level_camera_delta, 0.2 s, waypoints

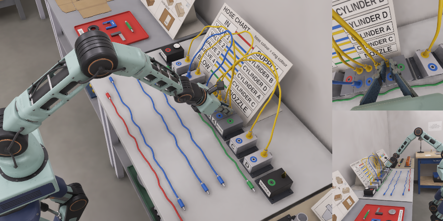R 229 1044 901, 63 71 32, 46 0 -89, 12. Base. Camera 1121, 0 76 65, 100 0 0

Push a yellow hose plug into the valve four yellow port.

R500498500500500499512 B500500500
